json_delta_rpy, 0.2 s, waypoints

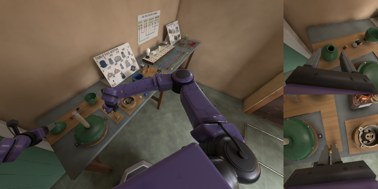R 508 9 886, 25 14 -96, 47 -88 0, 12. L 548 386 894, 74 0 -67, 0 -100 0, 60. Base. Camera 122 -32 1431, 60 -27 -75, -41 -91 0

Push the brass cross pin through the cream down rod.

{"right": {"position": {"x": -4.0, "y": 8.9, "z": -0.1}, "rotation": {"roll": 5.4, "pitch": -10.0, "yaw": -0.5}, "grip": 0.00}, "left": {"position": {"x": -0.3, "y": 0.0, "z": 0.3}}}
